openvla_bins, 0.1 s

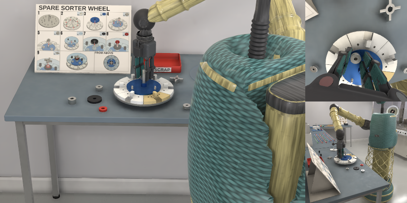R -34 -111 2065, -1 88 48, 79 30 -54, 34. Base. Camera 958, 2 -88 -47

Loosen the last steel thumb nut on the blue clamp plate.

128 128 129 128 165 147 78 128 128 128
